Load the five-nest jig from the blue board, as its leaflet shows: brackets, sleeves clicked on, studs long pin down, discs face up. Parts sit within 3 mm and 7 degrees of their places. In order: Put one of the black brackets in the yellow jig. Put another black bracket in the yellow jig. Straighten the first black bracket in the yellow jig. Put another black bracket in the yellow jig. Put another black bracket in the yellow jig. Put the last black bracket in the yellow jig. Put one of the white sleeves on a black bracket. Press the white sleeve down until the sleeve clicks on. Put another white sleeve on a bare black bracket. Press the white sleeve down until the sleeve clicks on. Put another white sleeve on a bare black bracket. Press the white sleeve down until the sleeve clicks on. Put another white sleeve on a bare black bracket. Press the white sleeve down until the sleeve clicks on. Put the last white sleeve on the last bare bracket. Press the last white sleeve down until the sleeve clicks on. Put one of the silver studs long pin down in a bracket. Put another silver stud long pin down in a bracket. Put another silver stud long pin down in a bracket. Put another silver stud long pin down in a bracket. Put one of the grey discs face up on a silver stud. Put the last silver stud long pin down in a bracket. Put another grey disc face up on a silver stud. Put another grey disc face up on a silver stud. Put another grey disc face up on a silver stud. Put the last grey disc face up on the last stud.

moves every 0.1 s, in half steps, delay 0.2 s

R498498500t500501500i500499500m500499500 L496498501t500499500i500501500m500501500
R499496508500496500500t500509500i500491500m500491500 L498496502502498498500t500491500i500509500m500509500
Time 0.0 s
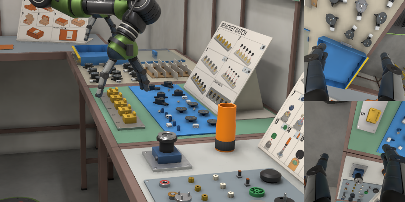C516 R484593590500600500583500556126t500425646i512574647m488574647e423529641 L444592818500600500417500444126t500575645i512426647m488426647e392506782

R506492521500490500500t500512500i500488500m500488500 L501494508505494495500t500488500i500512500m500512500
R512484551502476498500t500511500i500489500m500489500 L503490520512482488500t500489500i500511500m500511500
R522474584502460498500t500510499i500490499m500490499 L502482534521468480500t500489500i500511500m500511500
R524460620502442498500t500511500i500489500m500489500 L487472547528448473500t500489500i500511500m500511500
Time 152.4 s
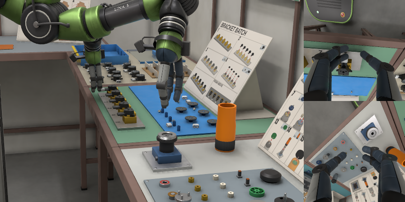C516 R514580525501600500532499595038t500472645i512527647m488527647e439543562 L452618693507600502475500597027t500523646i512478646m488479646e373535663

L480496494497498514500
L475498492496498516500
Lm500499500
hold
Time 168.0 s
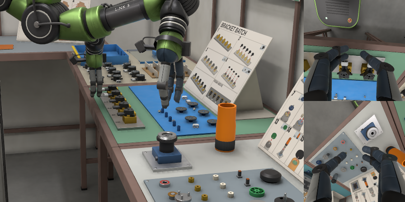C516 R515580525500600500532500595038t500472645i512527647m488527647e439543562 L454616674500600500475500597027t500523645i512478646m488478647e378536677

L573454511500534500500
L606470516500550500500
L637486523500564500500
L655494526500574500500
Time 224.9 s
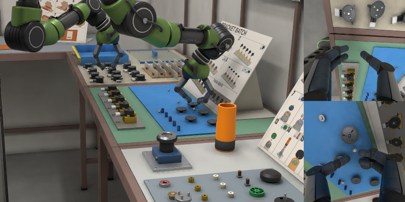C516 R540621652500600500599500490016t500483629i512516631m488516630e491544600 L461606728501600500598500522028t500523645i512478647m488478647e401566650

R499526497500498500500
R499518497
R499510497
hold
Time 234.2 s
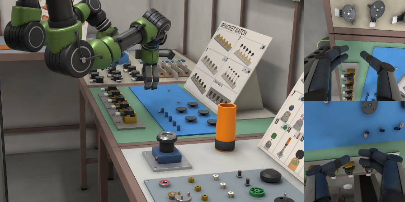C516 R507609657498600498520499402017t500482629i512517631m488517631e454566578 L461606728500600500598500522028t500523645i512478647m488478647e401566650

R597554582502518496500
R568556555502512496500
R543548535502508496500
hold
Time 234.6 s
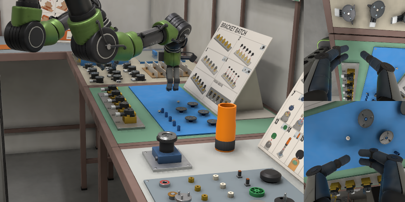C516 R524616672499600499510499400017t500482629i512517631m488517631e467559591 L461607728500600500598500522028t500523645i512478647m488478647e401566650

R506514505
R500504500
hold
hold
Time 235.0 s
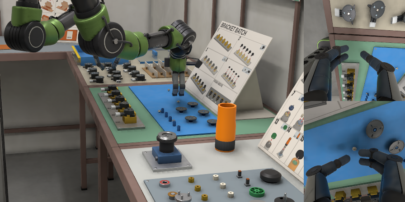C516 R526620674500600499508500400017t500482629i512517631m488517631e469558594 L461606728501600500598500522028t500523645i512478647m488478647e401566650

hold
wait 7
R501504498
R502510496
R502522496
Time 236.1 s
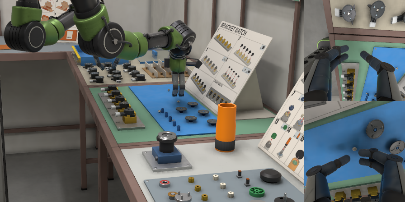C516 R526620674500600500508500400017t500482629i512517631m488517631e469558593 L461606728501600500598500522028t500523645i512478647m488478647e401566650

R502530496
R499530497
R499524497
hold
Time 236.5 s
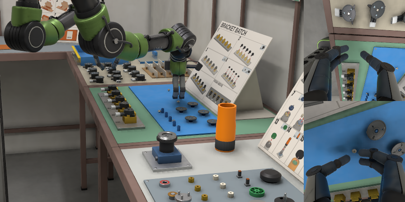C516 R527624674500600500508500400017t500482629i512517631m488517631e470558594 L461606728501600500598500522028t500523645i512478647m488478647e401566650

R498506499503500499500
hold
hold
hold
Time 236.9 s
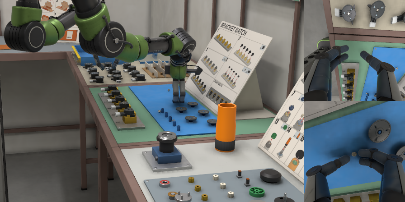C516 R527626674500600500508500400017t500482629i512517631m488517631e469558594 L461606728501600500598500522028t500523645i512478647m488478647e401566650

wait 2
Rt500505500i500495500m500495500
hold
Rt500505500i500495500m500495500
Rt500505500i500495500m500495500
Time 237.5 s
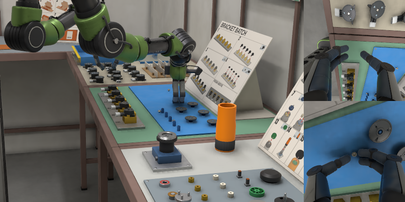C516 R527627674500600501508501400011t500486629i512514631m488514631e469558594 L461606728501600500598500522028t500523645i512478647m488478647e401566650

Rt500505500i500495500m500495500
Rt500505500i500495500m500495500
Rt500505500i500495500m500495500
Rt500501499i500499499m500500499
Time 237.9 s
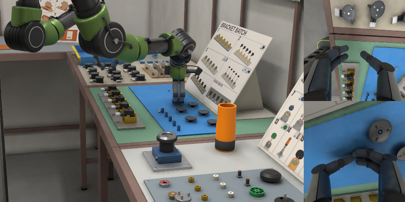C516 R527626674500600501508501400000t500491629i512509631m488508631e469558594 L461606728501600500598500522028t500523645i512478647m488478647e401566650

Rt500501498i500499498m500500499
hold
Rt500503499i500497499m500498500
hold
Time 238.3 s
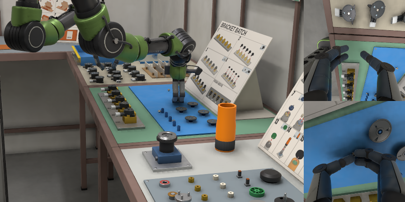C516 R527627674500600501508501400000t500493628i512509630m488507630e469558594 L461607728500600500598500522028t500523645i512478647m488478647e401566650

hold
hold
R499500497
hold
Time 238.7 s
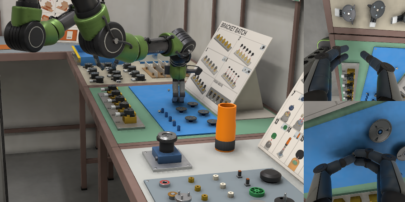C516 R527626674500600501508501400000t500493629i512509631m488505630e469558594 L461606728501600500598500522028t500523645i512478647m488478647e401566650

hold
R497486496
R491470495
R474440489500498500500
R452416480500496500500
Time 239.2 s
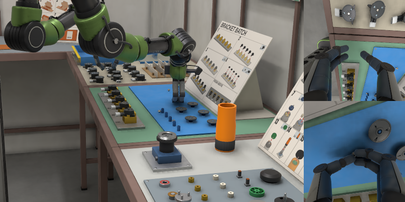C516 R526625674500600501508501400000t500493629i512508631m488505630e469558593 L461607728500600500598500522028t500523645i512478647m488478647e401566650

R418410467497492501500
R387422453497490501500
R362446445496486503500
R349470440498484504500
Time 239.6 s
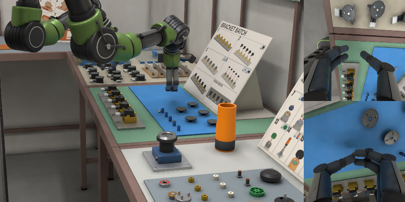C516 R516612670500600500511500401000t500493629i512508631m488505630e461563587 L461606728500600499598500522028t500523645i512478647m488478647e401566650

R343486437498484504500
R346498436498484504500
R365510444498486504500
R387522453498488504500
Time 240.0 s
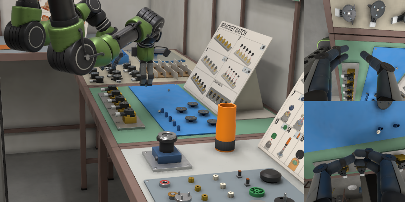C516 R492609660499600499520499402000t500493629i512508631m488505630e448567573 L461606728500600500598500522028t500523645i512478647m488478647e401566650

R423528467
R452530480
R476522490499498502500
hold
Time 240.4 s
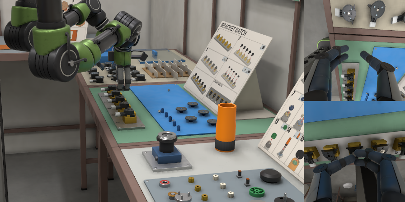C516 R477612654498600498525499403000t500493629i512508631m488505630e441568564 L461606728501600500598500522028t500523645i512478647m488478647e401566650

R495504497
hold
hold
hold
hold
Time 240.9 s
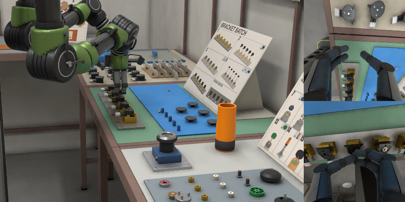C516 R476614654498600498525499403000t500493629i512508631m488505630e440568563 L461606728500600500598500522028t500523645i512478647m488478647e401566650

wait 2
R498500499
R498504499
R498508499
R498510499
R499512497
R499514497
R499514497
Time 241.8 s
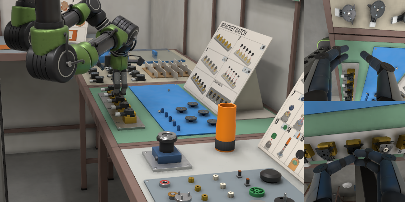C516 R476615654498600498525499403000t500493629i512508631m488505630e440568563 L461606728501600500598500522028t500523645i512478647m488478647e401566650

hold
hold
R498498499
hold
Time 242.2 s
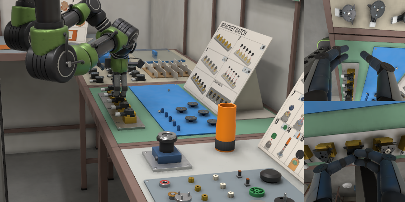C516 R476617654498600498525499403000t500494629i512509631m488505630e440568563 L461606728501600500598500522028t500523645i512478647m488478647e401566650

hold
hold
hold
hold
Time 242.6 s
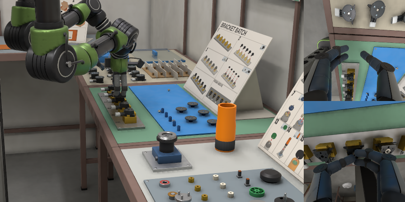C516 R476617654498600498525499403000t500494629i512509631m488505630e440568563 L461606728500600500598500522028t500523645i512478647m488478647e401566650

hold
Lt500503502i500496501m500497501
Lt500517505i500483504m500483504
Lt500531504i500467503m500470503
Lt500540500i500456499m500457500
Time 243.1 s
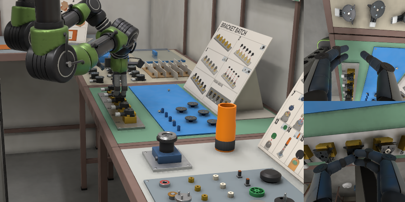C516 R476617654498600498525499403000t500493629i512509631m488505630e440568563 L461606728501600500598500522032t500525646i512476648m488476647e401566650

Lt500535496m500467497
Lt500523496i500478496m500476496
R499500497 Lt500511497m500489497
hold
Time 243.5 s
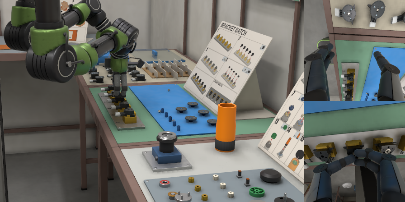C516 R476617654498600498525499403000t500493629i512509631m488505630e440568563 L461606728501600500598500522118t500568648i512433649m488434649e401566650

Lt500500499i500500499m500499499
Rt500500499i500498498m500501499 L501498498500502500500t500491500i500509500m500509500
R498498499t500495500i500502499m500506500 L506498496500506500500t500488500i500511500m500512500
R498496499t500490501i500507500m500510501 L514500494500512500500t500489500i500510500m500511500
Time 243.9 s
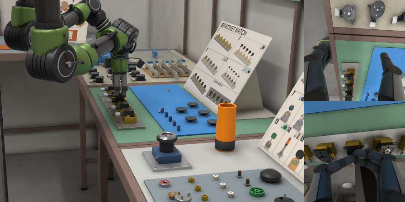C516 R476617654498600498525499403000t500493629i512508631m488505630e440568563 L461606728500600500598500522126t500572646i512429647m488429647e401566651

Rt500490501i500508500m500510501 L524500492500522500500t500490499i500510499m500510499
R500494500 L534500491500530500500t500489499i500510499m500511499
L542500488500538500500t500489500i500510500m500511500
R501492498 L548500486501542498500t500488500i500512500m500512499
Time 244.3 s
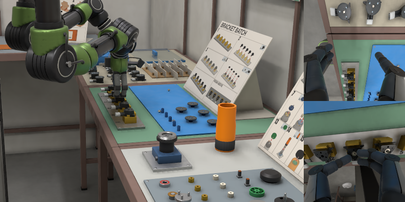C516 R476616654498600498525499403014t500483630i512515630m488515630e440568563 L464607727500600500599500512096t500557645i512444647m488444647e402567653

R500488496 L550500485501544498500t500487495i500512497m500513495
R505478487500504500500 L551500484501544498500t500488491i500511493m500512490
R511470470500512500500 L551500484500546500500t500487485i500513486m500513486
R525464443498522499500 L551500484500546500500t500489488i500512487m500511489
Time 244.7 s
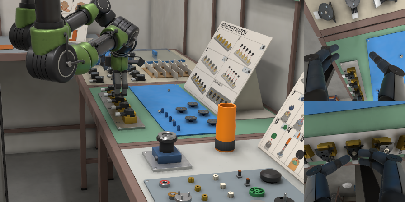C516 R477615653498600498525499403016t500483630i512516630m488516631e440568563 L472607725500600500599500489064t500541641i512459644m488461642e404568659

R538464414498532499500 L551500484498546499500t500489493i500511491m500510494
R550464391499542497500 L553500485498544499500t500490498i500510497m500510498
R555464371499548497500 L551500484498544499500t500488499i500510499m500512499
R557462363499552497500 L551500484500544500500t500497499i500502499m500502499
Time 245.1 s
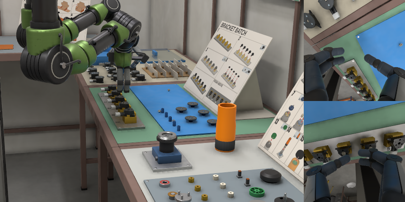C516 R482609642498600498510498401016t500483630i512516630m488516631e436568556 L480607723500600500593500464037t500527630i512473631m488474631e409568665

R557460358499554497500 L550500485500546500500t500491495i500507497m500507497
R556460356499554497500 L552500486500546500500t500496500i500505500m500504500
R555460355499554497500 L552500486500546500500i500504501
R553462354496556498500 L552500486499544497500t500501502i500500501m500499501
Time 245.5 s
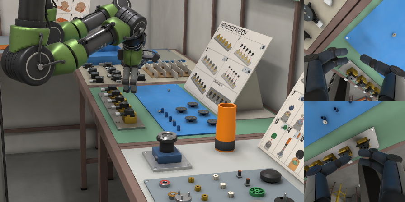C516 R491603621498600499481499402017t500483629i512516630m488516631e425566549 L489608721500600500582500442019t500518627i512481629m488482629e414568671

R548462354496556498500 L553500485499544497500t500493497i500506498m500506498
R545462352496556498500 L550500485500544500500t500499500i500501500m500501500
R541460350496554498500 L550500485500546500500t500495498i500504499m500504499
R538460348499554497500 L550500485500546500500t500503502i500499501m500498501
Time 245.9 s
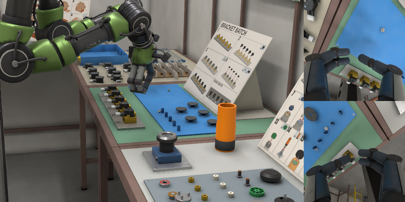C516 R500597598498600500453499412017t500483629i512516630m488516631e415565552 L497608719500600500565500424012t500514627i512484630m488485629e421568677

R535460349499554497500 L552500486500546500500
R531460347498556499500 L553500485501546498500
R530460347496556498500 L551500484503544495500
R526460345496554498500 L551506484504544493500
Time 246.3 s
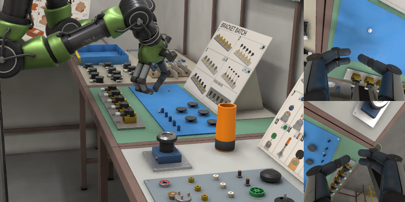C516 R506591575499600501429500430017t500483629i512516630m488516631e413564562 L506608717500600500544500410016t500517629i512484630m488484630e429566682

R523462346496554498500 L550516485503544495500
R520464353498552499500 L546534485502542496500
R518466365498548499500 L539554489500536500500
R514472390497538501500 L530560491499528502500
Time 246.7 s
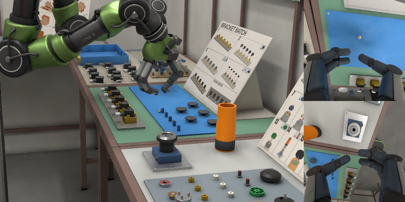C516 R510585551500600501411500454017t500483629i512516630m488516631e421566569 L514611714503600501521501402016t500517629i512484630m488484630e436564685

R508478419497528501500 L519552494497518505500
R504486448 L509534496497510505500
R500492473498510499500 L503518499
hold
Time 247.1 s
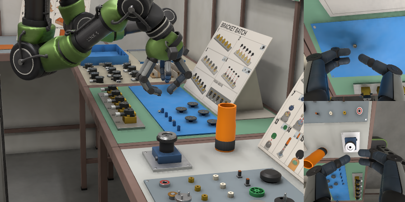C516 R512581536500600500405500470017t500483629i512516630m488516631e430568568 L518619713501600500508500400016t500517629i512484630m488484630e442562687

R499498497500502500500
hold
hold
hold
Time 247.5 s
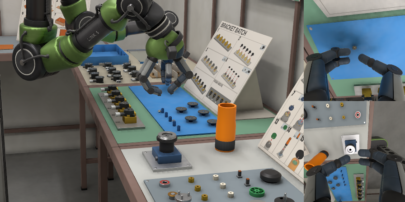C516 R512581535500600500404500472017t500483629i512516630m488516631e431568567 L518620713500600500508500400016t500517629i512484630m488484630e443561687

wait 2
L500504500
L503510499502500501500
L504522500
L503530499
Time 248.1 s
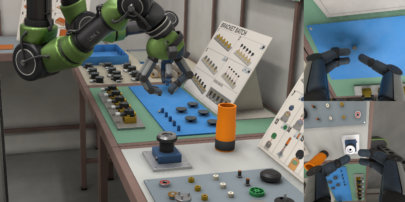C516 R512581535500600500404500472017t500483629i512516630m488516631e431568567 L518621713500600500508500400016t500517629i512484630m488484630e443561687

L500530500
L498524499
L497514501
hold
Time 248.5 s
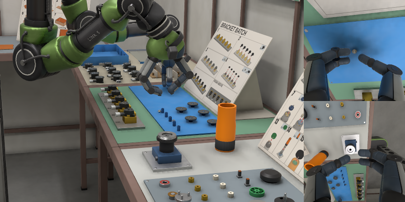C516 R512581535500600500404500472017t500483629i512516630m488516631e431568567 L519625713500600500508500400016t500517629i512484630m488484630e444561687

hold
hold
hold
hold
hold
